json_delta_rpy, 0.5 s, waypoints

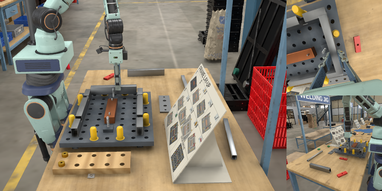R 346 -68 923, 0 0 -100, 0 100 0, 25. Base. Camera 465 -1492 1523, 0 91 -42, 100 -1 -2

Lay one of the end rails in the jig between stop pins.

{"arm": {"position": {"x": 0.0, "y": 2.0, "z": -12.0}, "rotation": {"roll": 0.0, "pitch": 0.1, "yaw": 0.0}, "grip": 0.10}, "base": {"forward": 0.5, "left": 0.8, "turn_left": 0.0}}
